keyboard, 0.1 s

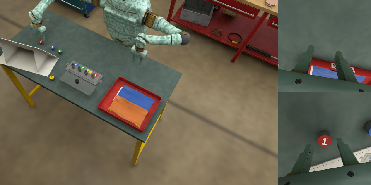R -670 1364 1290, -7 99 -14, 89 0 -46, 50. L 100 1293 1047, -8 99 -13, 89 1 -45, 44. Base. Camera 2271, 8 85 52, 100 -9 0

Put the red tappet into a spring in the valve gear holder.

R> a1 f7 s1
